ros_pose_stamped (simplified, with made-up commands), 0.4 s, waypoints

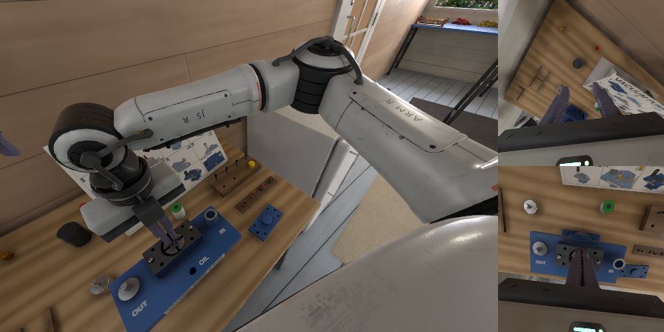R 364 55 929, 0 0 -100, 37 -93 0, 3. L 540 282 1087, 0 0 -100, 91 -41 0, 54. Base. Camera 143 -34 1311, 63 -29 -72, -42 -91 0
right_pose: {position: {x: 0.3635, y: 0.0545, z: 0.9293}, orientation: {x: -0.982, y: -0.187, z: 0.000, w: 0.000}}
right_gripper: {position: 0.0027}
left_pose: {position: {x: 0.5396, y: 0.2821, z: 1.0875}, orientation: {x: 0.840, y: 0.542, z: -0.001, w: 0.001}}
left_gripper: {position: 0.0545}
base: {forward: 0.0000, left: 0.0000, turn_left: 0.000}

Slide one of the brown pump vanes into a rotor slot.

right_pose: {position: {x: 0.3636, y: 0.0544, z: 0.9228}, orientation: {x: -0.982, y: -0.187, z: 0.000, w: 0.000}}
right_gripper: {position: 0.0177}
base: {forward: -0.0002, left: 0.0000, turn_left: 0.000}
